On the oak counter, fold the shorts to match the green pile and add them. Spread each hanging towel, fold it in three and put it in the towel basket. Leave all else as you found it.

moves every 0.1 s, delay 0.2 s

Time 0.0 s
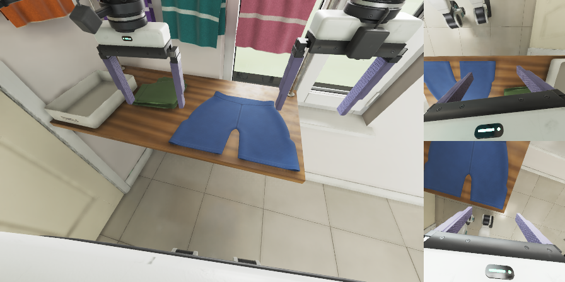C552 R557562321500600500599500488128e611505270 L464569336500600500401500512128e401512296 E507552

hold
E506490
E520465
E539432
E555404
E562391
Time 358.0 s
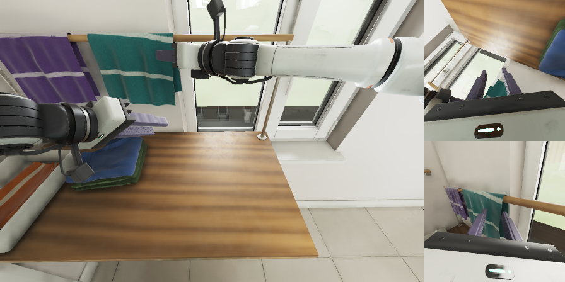C542 R466533379430515570571524566044e579518297 L464569341542556571419559502044e372520253 E500542

hold
hold
R500500500500500500494
R500500500
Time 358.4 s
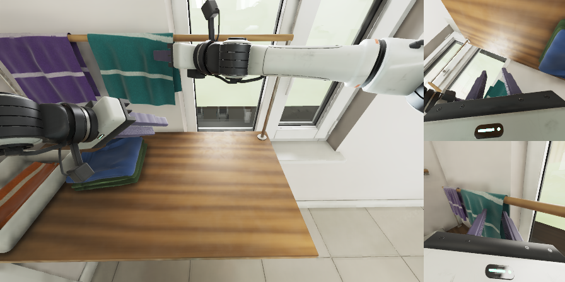C542 R465534380430515570571524566044e578519297 L464569341542556571419559502044e372520254 E500542

hold
hold
hold
hold
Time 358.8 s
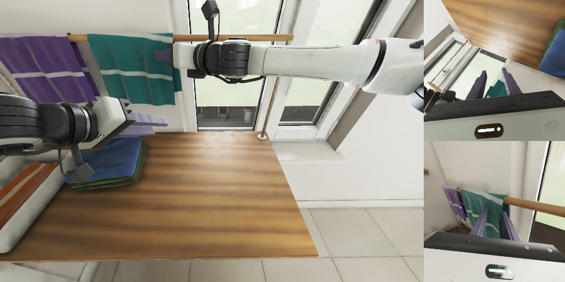C542 R465534380430515570571524566038e578519297 L464569341542556571419559502044e372520253 E500542

R500500500500500500494
R501500501
R502501501500500500494
R502501502
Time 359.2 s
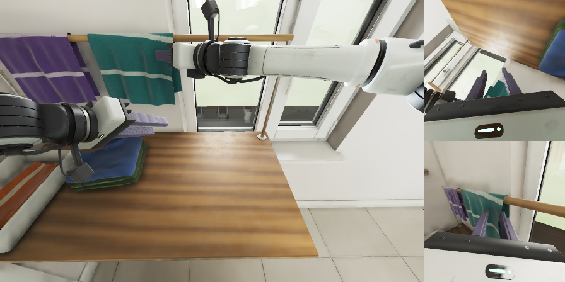C542 R465534380430515570571524566032e578519297 L464569341542556571419559502044e372521253 E500542

R501501502500500500494
R501500501
R502500501500500500494
R502500502
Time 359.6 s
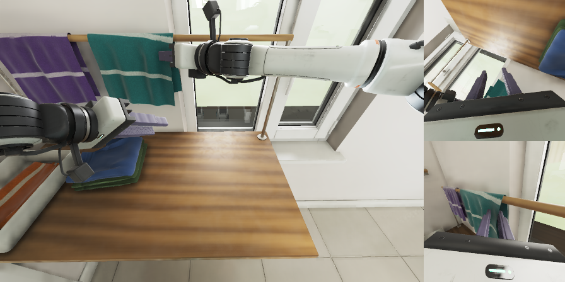C542 R466534381430515570571524566014e579519297 L464569341542556571419559502044e372520253 E500542

R502501502500500500486
R501501501
R502500501
R502500502
